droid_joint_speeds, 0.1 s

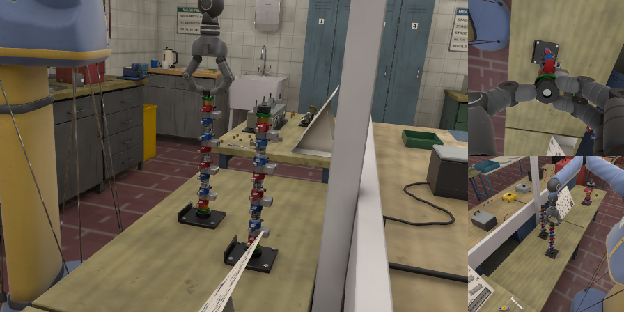R joints 102 56 -110 128 -79 -1 170, 587 -308 424, 1 0 -100, 98 -17 1, 21, tips 0 -23 158, 15 21 160, -15 20 160. Torso joints 905. Base. Camera 650 -1614 602, 2 96 -28, 100 -1 6

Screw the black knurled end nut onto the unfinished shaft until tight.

[0.00, -0.03, 0.00, -0.04, -0.04, 0.07, 0.04, 0.96, 0.000, -0.064, 0.032, 0.000, 0.060, 0.032, 0.000, 0.061, 0.032, 0.000, 0.000, 0.000, 0.00]
